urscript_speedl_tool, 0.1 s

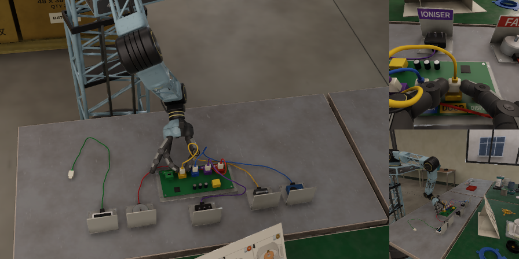R 17 1514 1195, 13 48 -87, -99 0 -15, 14, tips 0 -19 175, 30 106 171, 0 18 177, -30 107 170. Camera 1569, 3 74 67, 100 -4 0

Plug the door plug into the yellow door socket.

speedl(in_tool([0.000, 0.000, 0.000, 0.00, 0.00, 0.00]), a=5)
rq_move(215)
set_thumb([0.000, -0.012, 0.001])
set_index([0.000, 0.026, -0.020])
set_middle([0.000, 0.015, 0.002])
set_ring([0.000, 0.037, -0.032])
